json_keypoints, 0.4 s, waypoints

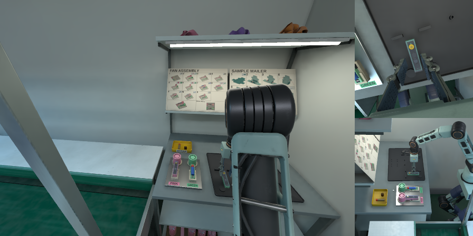R 470 -148 64, 0 1 -100, -14 -99 -1, 38. Camera 13 133 605, 91 -3 -42, -3 -100 0
{"arm": {"points": [470.1, -149.4, 184.0, 473.7, -119.7, 64.2, 465.8, -177.2, 63.8]}}

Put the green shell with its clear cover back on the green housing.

{"arm": {"points": [470.3, -148.3, 170.1, 474.4, -119.2, 50.2, 466.3, -176.7, 50.1]}}
